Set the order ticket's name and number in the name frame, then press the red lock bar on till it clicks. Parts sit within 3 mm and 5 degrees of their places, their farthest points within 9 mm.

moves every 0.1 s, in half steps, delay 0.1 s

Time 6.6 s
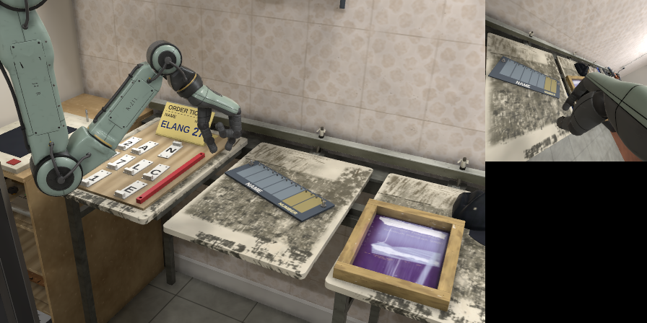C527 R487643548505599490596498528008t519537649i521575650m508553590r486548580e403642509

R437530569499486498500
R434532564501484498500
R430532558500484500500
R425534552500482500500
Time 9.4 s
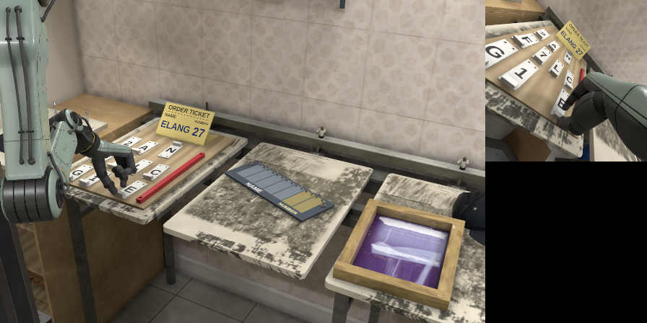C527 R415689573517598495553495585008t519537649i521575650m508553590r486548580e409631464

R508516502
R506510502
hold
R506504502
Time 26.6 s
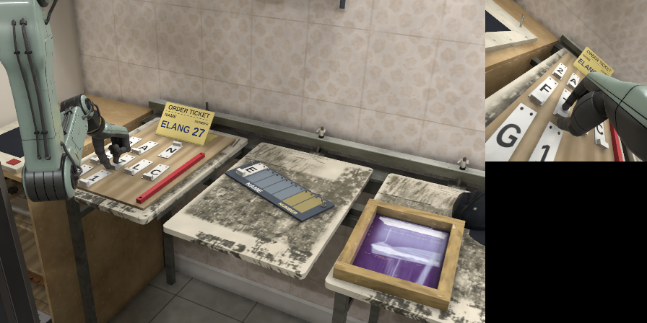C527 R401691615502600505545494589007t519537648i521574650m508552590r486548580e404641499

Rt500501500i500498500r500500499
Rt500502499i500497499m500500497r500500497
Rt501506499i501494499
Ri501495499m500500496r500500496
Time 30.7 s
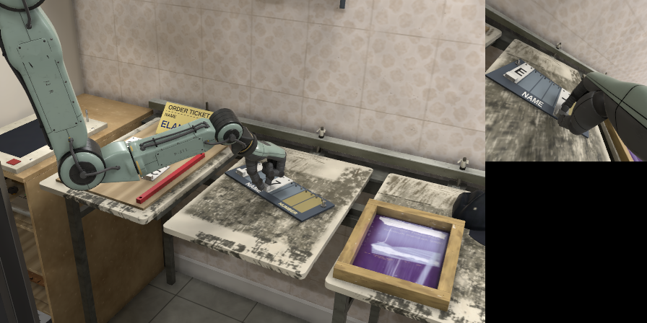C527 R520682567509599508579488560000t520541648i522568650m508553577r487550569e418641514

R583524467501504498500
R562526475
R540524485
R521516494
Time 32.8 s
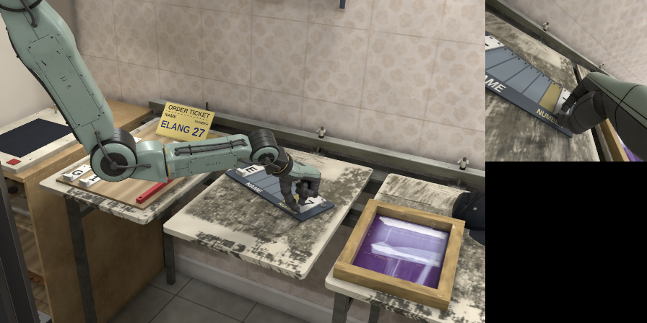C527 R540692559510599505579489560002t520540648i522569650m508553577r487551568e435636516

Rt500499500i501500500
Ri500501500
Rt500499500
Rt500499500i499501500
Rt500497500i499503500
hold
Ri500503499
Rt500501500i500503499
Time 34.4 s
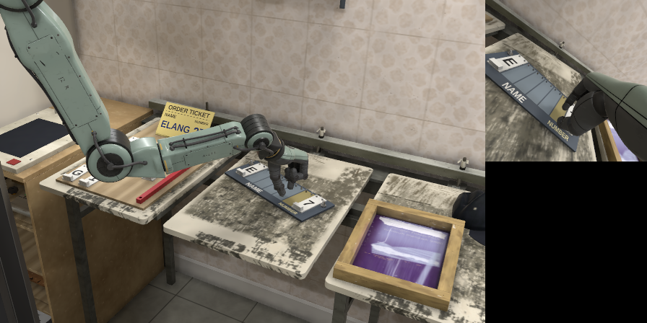C527 R529683570509599505563490577007t520537648i521575650m508551584r487549577e431637517

R448494561498462499500t500492500i499508500m500500503
R445496563498462499500t500493500i499507500m500501502r500500501
R445498563498462499500t500495500m500501502
R446500561498462499500
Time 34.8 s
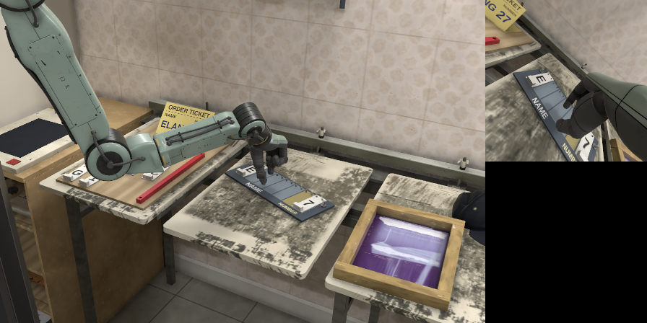C527 R516681584509599506538491592018t519530648i520583650m508551588r487549579e429638520

R448500561500462500500m500501502
R448500561500462500500
R447500563498464499500
R447500563499464498500
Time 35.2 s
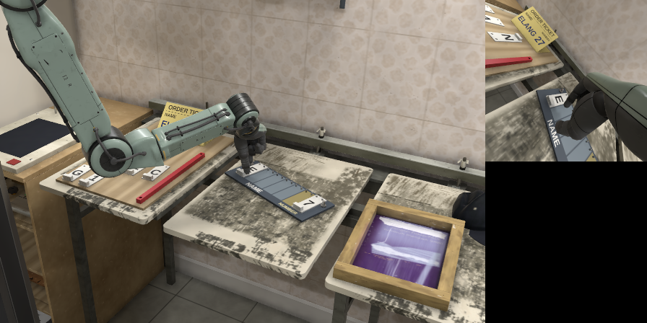C527 R503680597509599507509492599021t519528648i520584650m508552590r487549580e430637524

R445502563501462498500
R446504561501462498500
R448504561501464498500
R448502561500464500500
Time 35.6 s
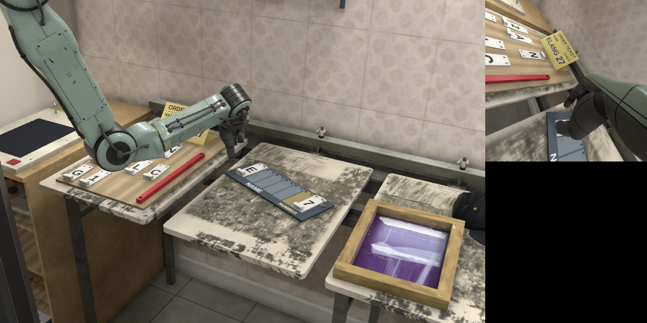C527 R491679609510599508484493598021t519528648i520584650m508552590r487549580e430636528

R446504561500462500500
R447504563501462498500
R447506563501464498500
R446506561501464498500
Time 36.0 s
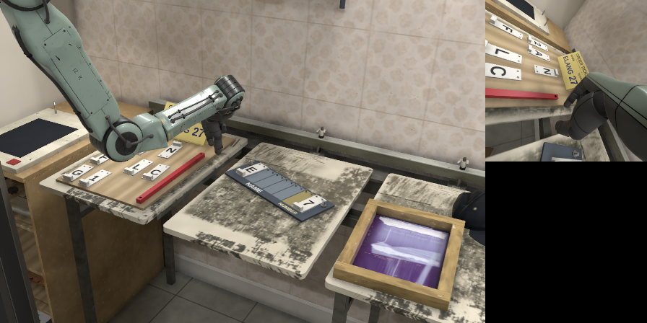C527 R478679623509599510456494590021t519528648i520584650m508552590r487549580e433634535

R446508561501464498500
R447508563501464498500
R447508563502462499500
R447510563502462499500
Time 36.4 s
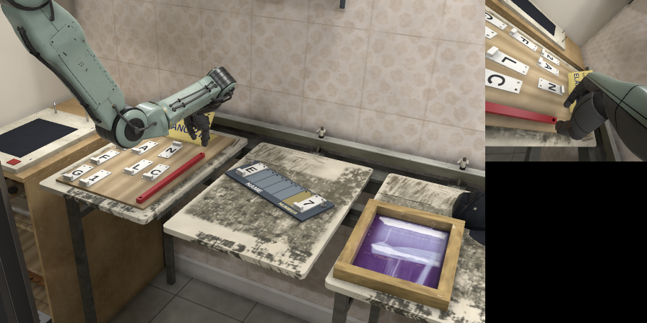C527 R463680638507599513430496571021t519528648i520584650m508552590r487549580e435628548

R448514561502464499500
R451516558502466499500
R456518555502470499500
R468520544502476499500
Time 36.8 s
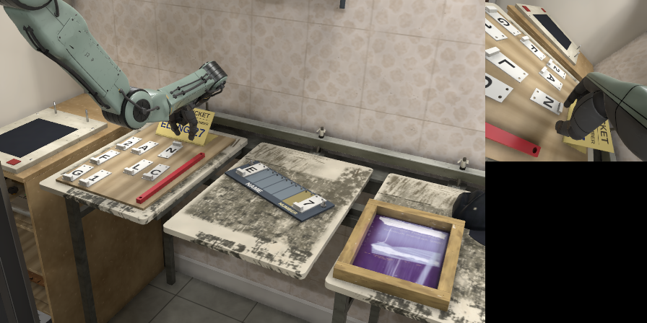C527 R452682649505599516415496552021t519528648i520584650m508552590r487549580e436623558

R479522529501484498500
R491516516500492500500
hold
R505506504
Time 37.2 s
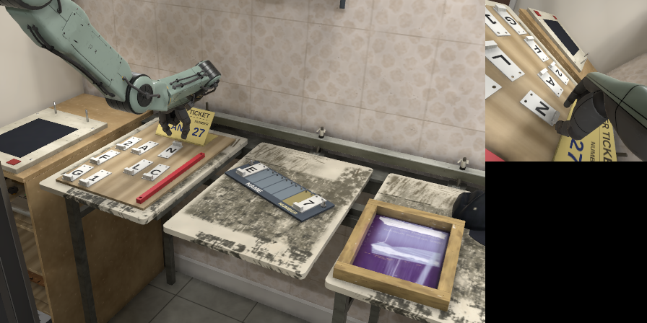C527 R446685655504598517409497540021t519528648i520584650m508552590r487549580e436618566

hold
hold
hold
R505506506
R504504507
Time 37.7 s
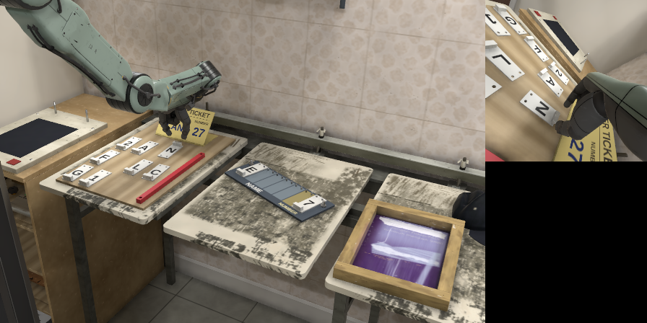C527 R446685655504598517409497541021t519528648i520584650m508552590r487549580e436618566

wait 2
R505506504
hold
R505512504
R505524506
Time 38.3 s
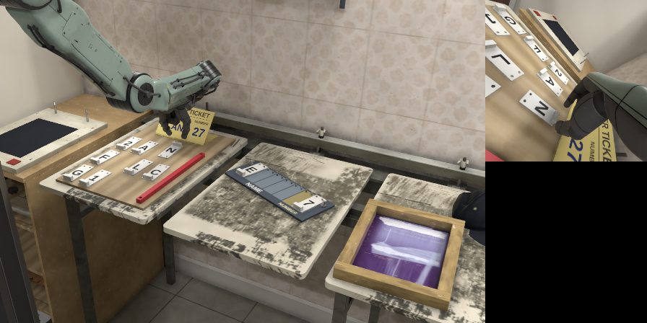C527 R446685656504598517409497541021t519528648i520584650m508552590r487549580e437617566

R505532506500498500500
R505534506
R505532506t500501500i500498500
R505528506t501505499i501494499m500500498r500500498
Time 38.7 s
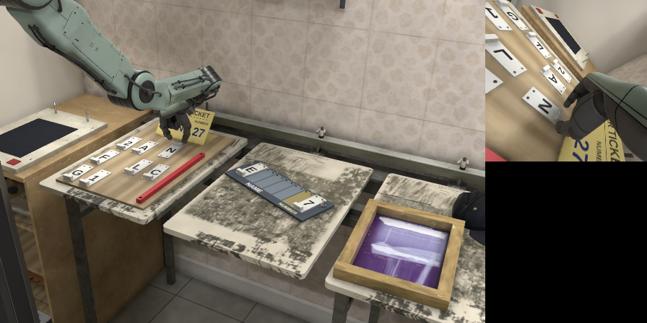C527 R446690656504598517408497540021t519528648i520584650m508552590r487549580e437616567

R505520506t500501500i500498500m499500500r500499500
Ri500501500
Rm500500501r500500501
Rt500500501i500498500
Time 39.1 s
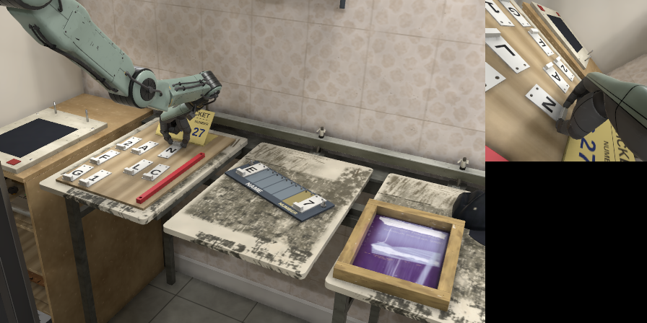C527 R446693656504598517408497540018t520530648i520581650m508552589r487548579e438615568

Rt500504500i500495500
Rt500505500
Rt500506500i500495500
Rt500501500i500498500
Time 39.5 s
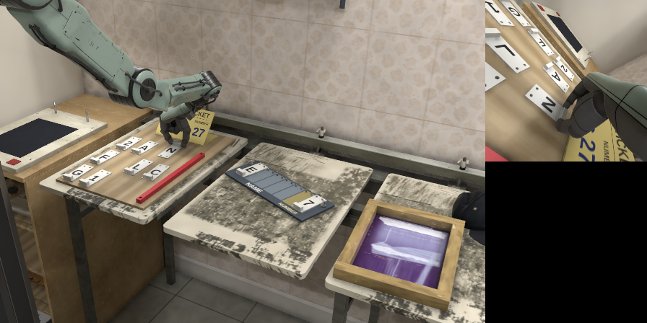C527 R446693656504598517408497540014t520532649i520579650m508552590r487548580e438615568

Rt500504499i501494499m500500498r500500498
Rt500506498i501492498m500499496r500500496
R504506507i501493498
R504502507t501509498i501492498m500500496r500500496
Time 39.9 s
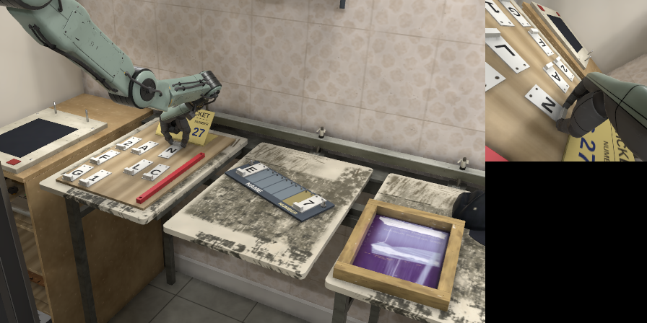C527 R446693656504598517408497540013t519532649i521577650m508552587r487548577e438615568

R505492506m500500496r500500497
R505484504m500500496r500500497
R505478504m500500496r500501497
R503476503
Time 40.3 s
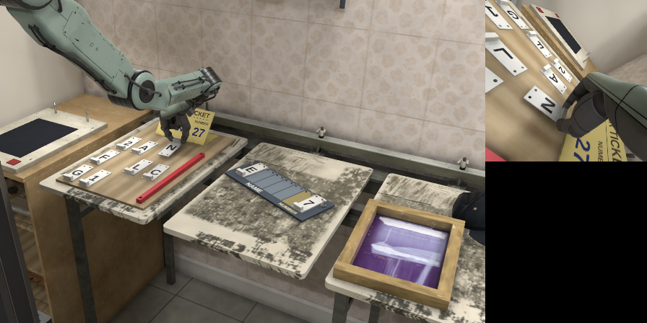C527 R446689656504598518408497540013t519533649i521577650m508552582r487549573e437616567

R503488503m500500497r500501497
R505502504500500500500
R505506506m500501497r500501498
hold
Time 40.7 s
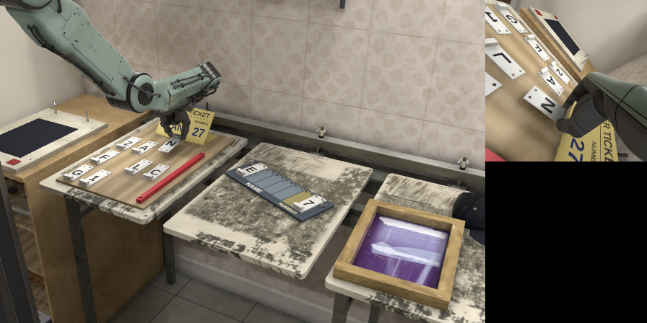C527 R446686656504598518408497540013t519533649i521577650m508552578r487550569e437617566

R505504504
R509494499500508500500
R512486493499516502500
R519486485499524502500
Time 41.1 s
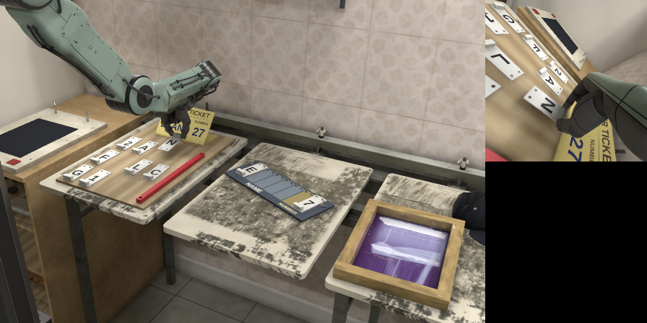C527 R447683655505598517411496546013t519533649i521577650m508553577r487551569e436620563

R525488480500530500500
R528492477500534500500
R527494479499536502500
R527496479498536501500
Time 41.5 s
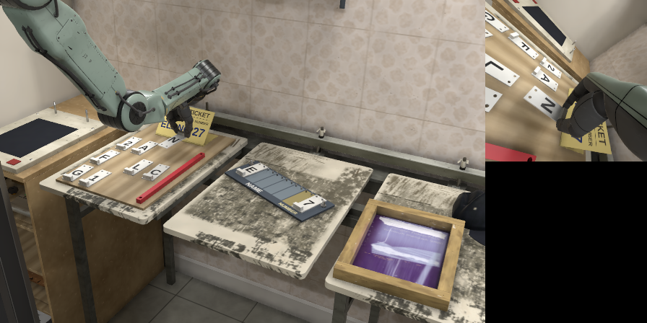C527 R453680649509598515426496567013t519533649i521577650m508553577r487551569e432627553

R528498477498536499500
R528498477500536500500
R528498477500536500500
R528500477500536500500
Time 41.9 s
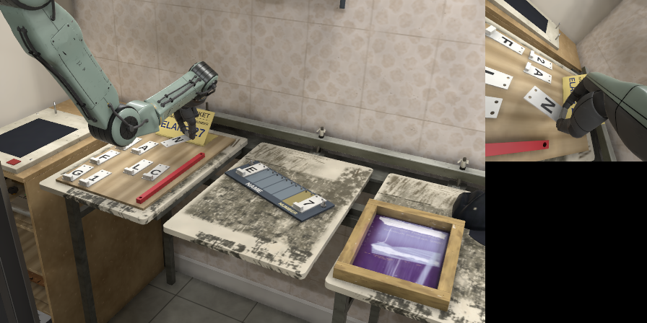C527 R459678644512599512448496585013t519533649i521577650m508553577r487551569e428632544

R528502477500534500500
R528502477498534499500
R527502479498536501500
R527502479500536500500
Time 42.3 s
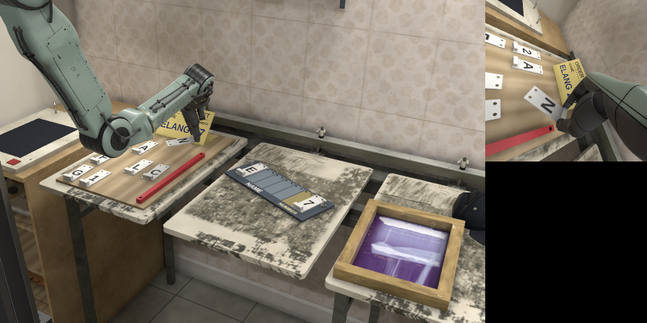C527 R464678639514599508469497595013t519533649i521577650m508553577r487551569e425634539

R528502477500536500500
R526502477500536500500
R528502477500536500500
R528504477498536499500
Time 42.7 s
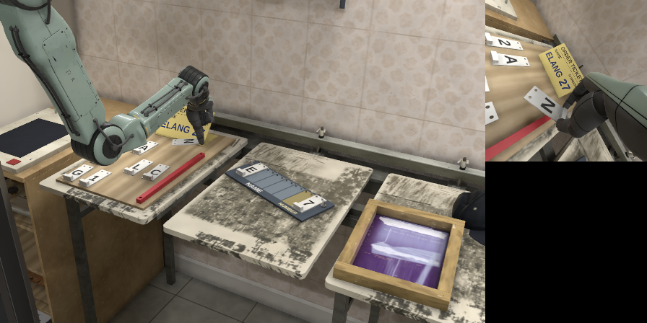C527 R470677632515599504501496600013t519533649i521577650m508553577r487551569e421637533

R528504477498536499500
R528504477500536500500
R528504477500536500500
R528504477500536500500
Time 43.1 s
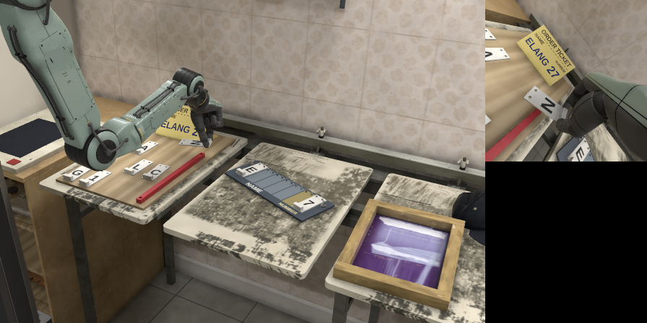C527 R475677627515599500526496597013t519533649i521577650m508553577r487551569e419638530

R528504477500536500500
R528504477498534499500
R528506477498534499500
R528506477500536500500
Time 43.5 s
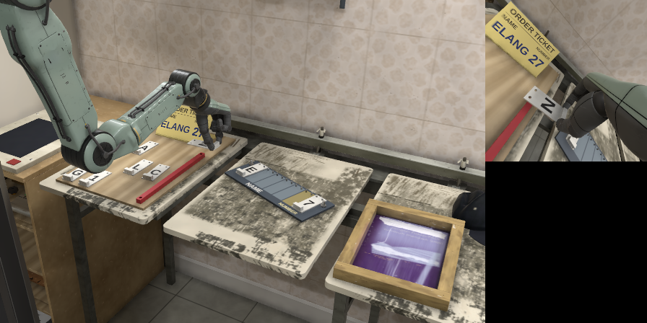C527 R482677621514599495554496584013t519533649i521577650m508553577r487551569e417639528

R528506477500536500500
R528504477498536499500
R528504477498536501500
R530506478499536502500
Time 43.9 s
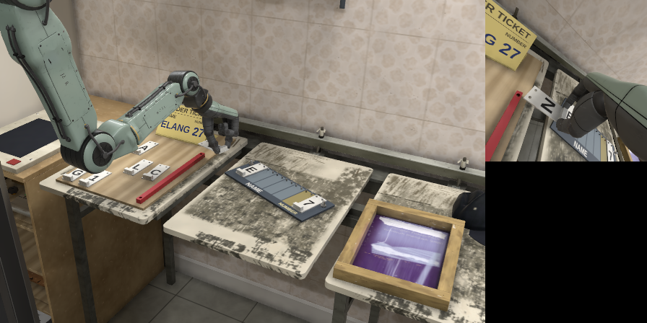C527 R487677616512599492573497568013t519533649i521577650m508553577r487551569e417639528

R530508478500536500500
R528508477498536499500
R528506477498536499500
R528506477500536500500
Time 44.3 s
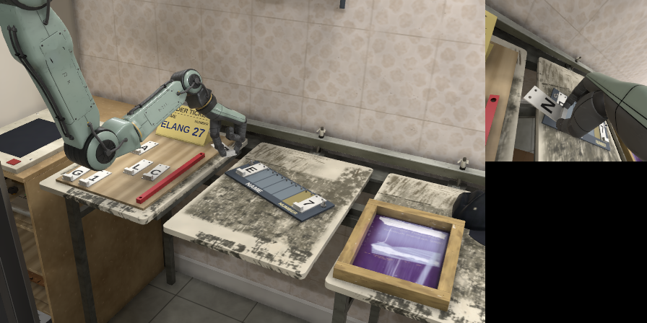C527 R494678609508599489591497541013t519533649i521577650m508553577r487551569e419638531

R528508477500536500500
R528508477500536500500
R530508478500536500500
R530508478498536499500
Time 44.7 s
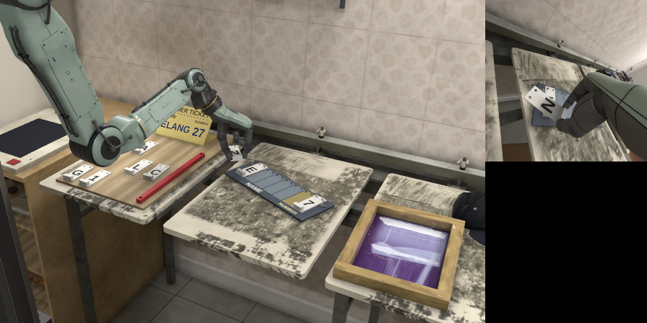C527 R498678605505599489598497518013t519533649i521577650m508553577r487551569e421637533

R528510475498536499500
R528510475500536500500t502508498m500501500r500501499
R530510476500536500500
R530510478500536500500
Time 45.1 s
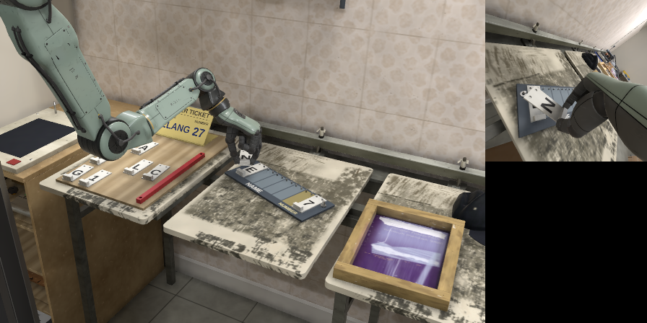C527 R505680598501599488599497486014t520533648i521577650m508554577r487551568e426635538

R530510478498536499500
R530512478498534499500
R530512478500534500500
R530512478500536500500
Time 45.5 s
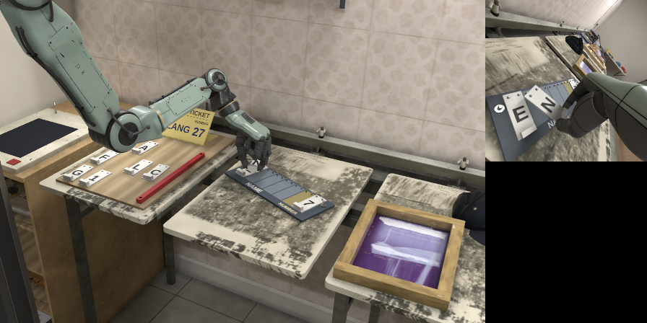C527 R511681592498599488591497460014t520533648i521577650m508554577r487551568e432631543

R530514476500536500500
R530516476500536500500
R530518478500536500500
R529520480500532500500
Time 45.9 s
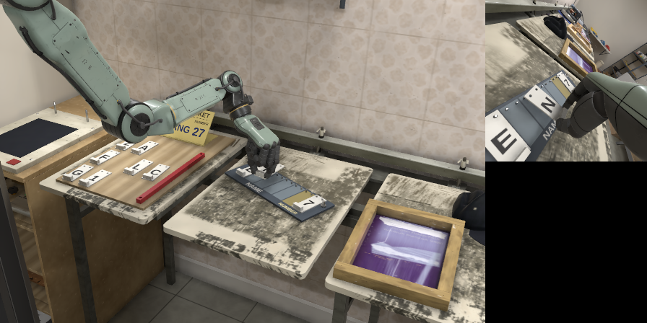C527 R517684587495599490576497435014t520533648i521577650m508554577r487551568e440627547

R526522483498528499500
R521524487498522499500
R516524495500514500500
R511518499500508500500
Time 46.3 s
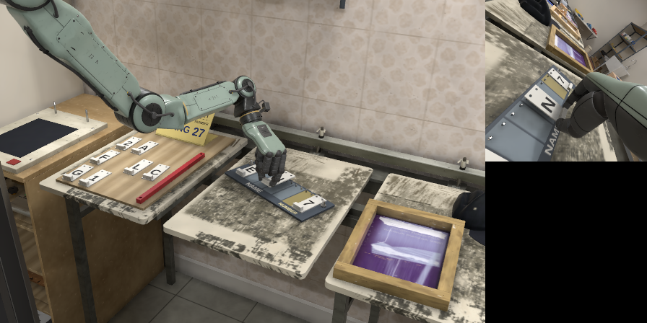C527 R520688583493599491564497423014t520533648i521577650m508554577r487551568e445623550

hold
hold
R505510504498494499500
R505512506498492499500
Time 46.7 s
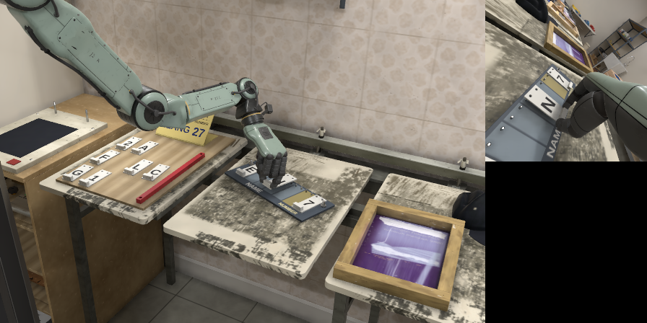C527 R520688583493599490563497423014t520533648i521577650m508554577r487551568e446622551

R503514505
R505512504500498500500
R505512504
R505514504
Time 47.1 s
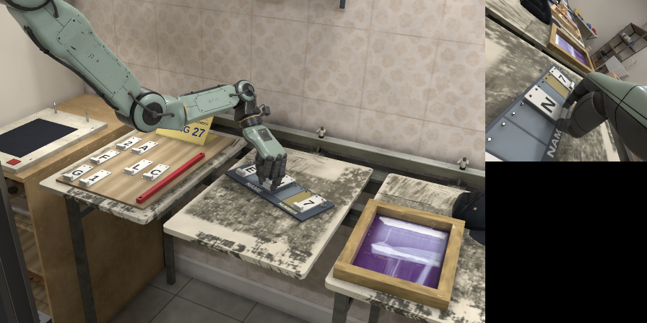C527 R520690583494599490566496425014t520533648i521577650m508554577r487551568e445623550

R507516504
R507514504t500508499
R507514504
R505516504
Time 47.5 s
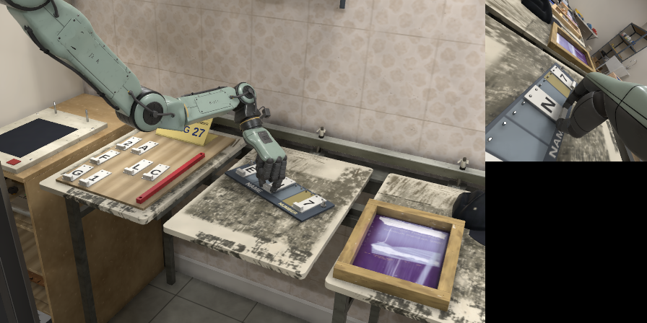C527 R520692583494599490566496425014t520533649i521577650m508554577r487551568e445623551

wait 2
Rt500506499i501494499
Rt500502500i500498500
Rt500499500i500500499
Ri500500499
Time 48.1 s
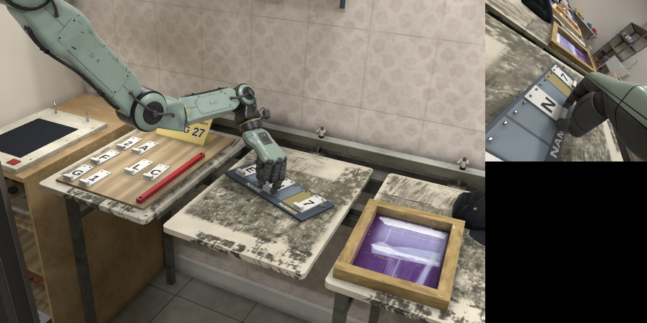C527 R520692583494599490566496425014t520533649i521578651m508554577r487551568e445623551

Rt500499500i500501500
Rt500499500
Rt500496500i500503500
Rt500493500i499505500m500500502r500499503
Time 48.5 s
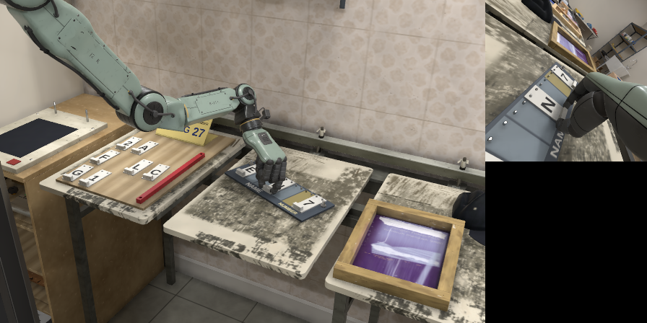C527 R520692583494599490566496425016t520532649i520580650m508554577r487551568e445623551

Rm500499507r500498507
Rt500494500m500500507r500497508
R505504506m500499505r500499506
R500488506500496500500i500499500m500500503r500499505
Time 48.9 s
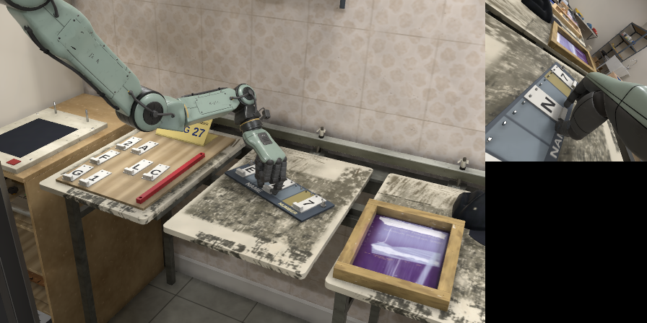C527 R520692583494599490566496425023t520527649i520585650m508553583r487549574e445623551

R493470510501492498500t499502500m499500503
R472468517501484496500t500503500
R449478522504472495500t500503500m500500503
R434486524506466495500t500502500
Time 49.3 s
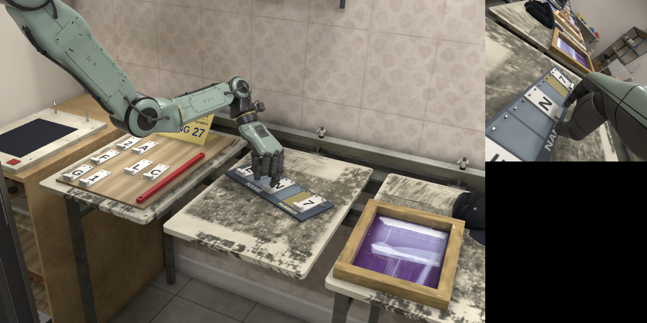C527 R517686585496599491571496429024t519526649i520584650m508553586r487548579e440626548

R427488521506464495500i500496500m500500503
R423492520506464495500t500505500i501493500
R419494517507464496500i501493500
R414496513507464496500t500505500i501494500
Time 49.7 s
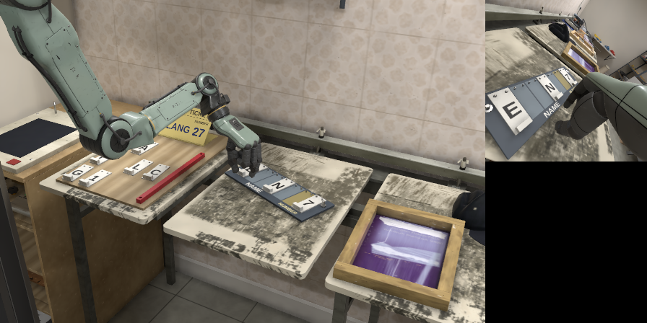C527 R498682590503600495588495453017t520530649i520580651m508553589r487548579e420637533

R411496510507464498500t500504500
R409498510509464499500t500504500
R408498507508464500500t500501499i500498499
R405500504508464500500t500504499i500495498m500500498r500500499
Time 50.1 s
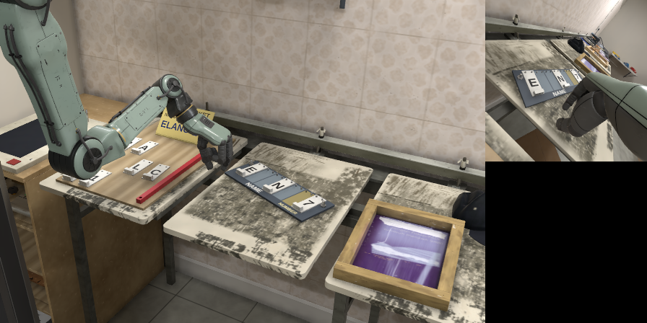C527 R480681592506600502597495476011t520534649i521575651m508553590r487548579e410641521

R403500504510464501500t500502500i500501500m500499500r500500501
R401500501510464501500m500500501
R401500501510464503500m500500501r500500501
R399502502509464505500
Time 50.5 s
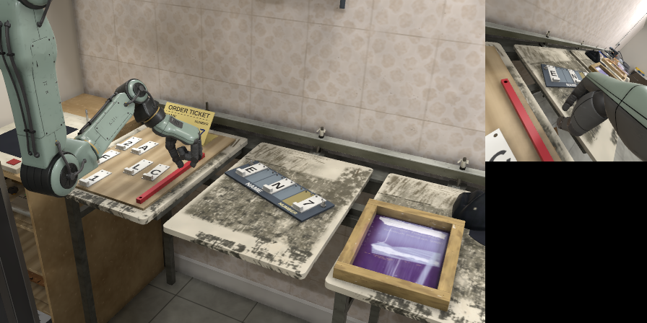C527 R458679592505599509600494502007t520537648i521574650m508552590r487548580e401642503

R399504501508462502500
R399504501507462504500
R399504501509464505500
R401504501509464505500
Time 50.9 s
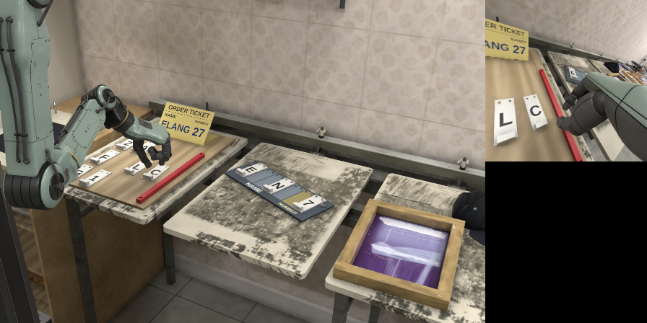C527 R432679593500599517594494533008t520537649i521575650m508553590r487548580e401639484

R403506504508462507500
R405508504508462509500
R405508504506464508500
R406508507506464508500
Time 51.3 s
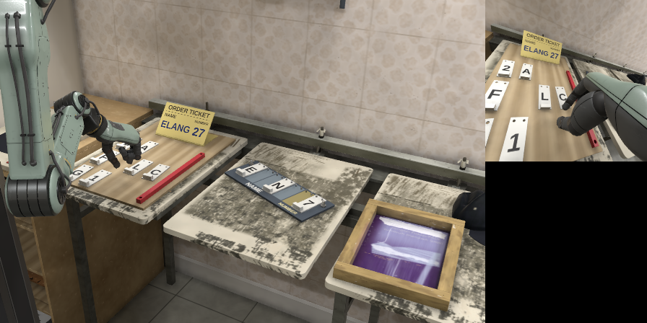C527 R410679593492597521582494557008t520537649i521575650m508553590r487548580e408636475

R409510510506462508500
R410512512506462508500
R414514513505464510500
R421516513505464510500
